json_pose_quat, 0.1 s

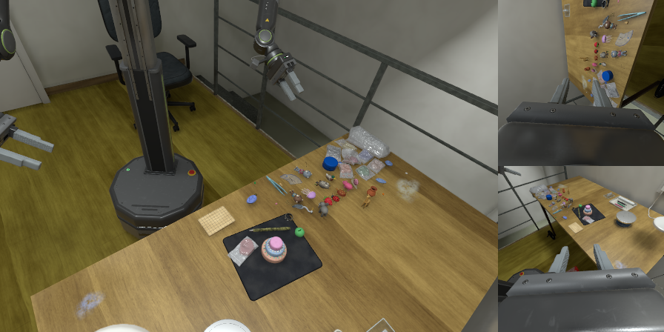R 611 -10 1053, 0 87 -50, 100 3 5, 48. L 236 614 1029, 65 55 -52, -48 -23 -85, 44. Camera 1056 397 1510, -70 8 -71, 2 100 9
{"right": {"position": [0.611, -0.010, 1.053], "rotation": [0.343, -0.596, -0.629, -0.363], "gripper": 0.048}, "left": {"position": [0.236, 0.614, 1.029], "rotation": [0.458, -0.764, 0.418, -0.177], "gripper": 0.044}}

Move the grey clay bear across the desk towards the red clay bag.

{"right": {"position": [0.617, 0.010, 1.063], "rotation": [0.326, -0.613, -0.628, -0.351]}, "left": {"position": [0.250, 0.622, 1.031], "rotation": [0.406, -0.835, 0.300, -0.220]}}
